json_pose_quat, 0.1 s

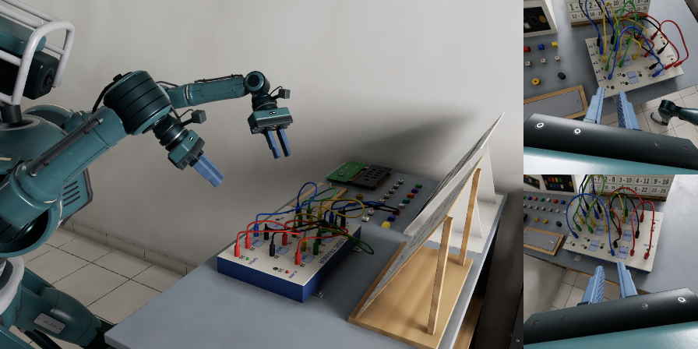R 448 -31 192, 66 -20 -73, -30 -96 0, 22. L 644 112 195, 19 -60 -77, -96 -29 -1, 22. Base. Camera 314 -1067 600, 21 91 -36, 97 -23 0
{"right": {"position": [0.448, -0.031, 0.192], "rotation": [0.053, 0.919, -0.140, 0.365], "gripper": 0.022}, "left": {"position": [0.644, 0.112, 0.195], "rotation": [0.197, 0.756, -0.562, 0.272], "gripper": 0.022}, "base": [0.000, 0.000, 0.000]}

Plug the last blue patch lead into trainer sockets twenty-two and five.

{"done": true}
